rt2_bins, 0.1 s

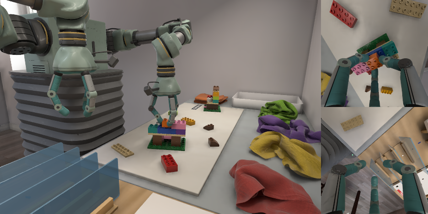R 352 -261 190, 0 0 -100, 33 -94 0, 47, tips 0 -31 147, 27 16 147, -27 16 147. L 468 -2 105, 2 1 -100, -95 -32 -2, 29, tips 0 20 145, 21 -11 146, -21 -11 146. Base. Camera 758 -608 317, -45 86 -24, 89 46 0

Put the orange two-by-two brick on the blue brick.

0 128 128 128 128 128 128 172 128 128 128 128 128 128 128 128 128 128 128 126 128 128 128 230 128 128 128 128 128 128 128 128 128 128 128 128
